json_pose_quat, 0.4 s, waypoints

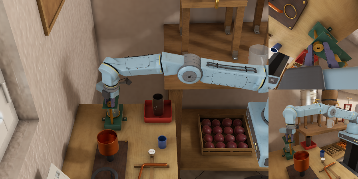R 800 -33 166, 7 2 -100, 81 -58 4, 25. Camera 544 1181 1224, 10 -78 -62, -100 -7 -6
{"arm": {"position": [0.800, -0.033, 0.166], "rotation": [0.005, 0.889, 0.456, 0.038], "gripper": 0.025}}

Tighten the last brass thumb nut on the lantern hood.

{"arm": {"position": [0.808, -0.028, 0.166], "rotation": [0.000, 0.994, 0.084, 0.063], "gripper": 0.017}}
